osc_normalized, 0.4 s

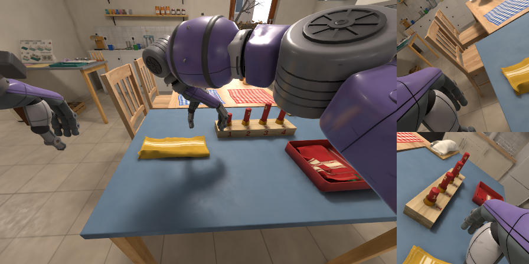R 610 -47 105, 0 -1 -100, 0 -100 1, 76, tips 15 1 124, 21 92 125, 4 92 126, -13 93 122. L 493 279 153, 0 0 -100, -98 -21 0, 36, tips 15 -21 124, 21 -72 125, 4 -72 125, -13 -73 122. Base. Camera 235 -4 337, 82 -4 -57, -5 -100 0

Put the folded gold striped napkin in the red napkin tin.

[0.000, 0.000, 0.000, 0.000, 0.000, 0.000, -0.58, 0.000, 0.000, 0.000, 0.000, 0.000, 0.000, 0.000, 0.000, 0.000, 0.000, 0.000, 0.000, 0.000, 0.000, 0.000, 0.000, 0.000, 0.000, 0.23, 0.000, 0.000, 0.000, 0.000, 0.000, 0.000, 0.000, 0.000, 0.000, 0.000, 0.000, 0.000, 0.037, 0.388, -0.003]
